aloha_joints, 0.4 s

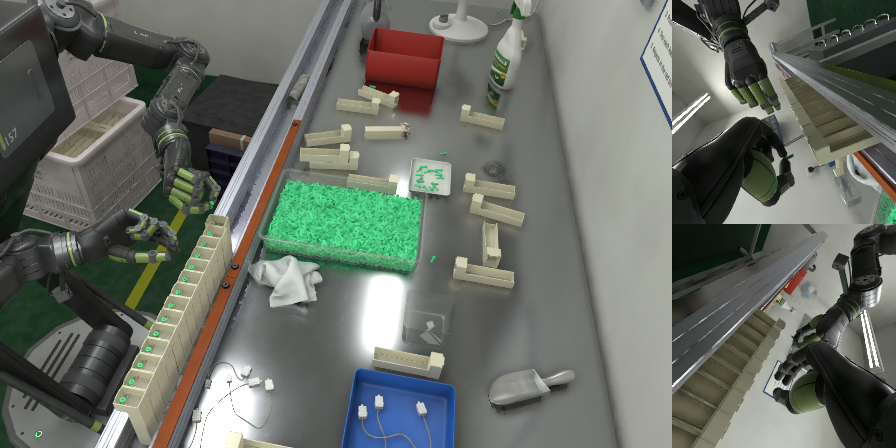R joints 64 61 -119 142 -59 -62 20, 392 -130 162, 99 -10 -3, 10 100 -1, 9, tips 15 35 124, 23 59 125, 6 59 125, -10 40 66, -22 39 59. L joints 47 44 -74 132 1 -35 -19, 434 -7 168, 92 -23 -31, 23 97 -6, 0, tips 18 -37 106, 19 -55 108, 6 -44 66, -10 -42 59, -21 -41 53. Torso joints 464. Base. Camera 762 -732 870, -10 71 -69, 98 18 4
[0.813, 0.769, -1.297, 2.295, 0.013, -0.603, -0.335, 0.00, 0.018, -0.037, 0.106, 0.019, -0.055, 0.108, 0.006, -0.044, 0.066, -0.010, -0.042, 0.059, -0.021, -0.041, 0.053, 1.121, 1.067, -2.077, 2.475, -1.026, -1.088, 0.355, 0.09, 0.015, 0.035, 0.124, 0.023, 0.059, 0.125, 0.006, 0.059, 0.125, -0.010, 0.040, 0.066, -0.022, 0.039, 0.059, 0.464, 0.000, 0.000, 0.000]

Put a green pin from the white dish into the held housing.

[0.689, 0.744, -1.269, 2.257, -0.159, -0.534, -0.336, 0.00, 0.019, -0.039, 0.105, 0.020, -0.052, 0.106, 0.006, -0.044, 0.067, -0.010, -0.042, 0.059, -0.021, -0.041, 0.053, 1.255, 0.926, -1.922, 2.403, -0.648, -1.234, 0.249, 0.09, 0.015, 0.035, 0.124, 0.023, 0.058, 0.125, 0.006, 0.058, 0.125, -0.010, 0.040, 0.065, -0.021, 0.039, 0.060, 0.464, 0.000, 0.000, 0.000]
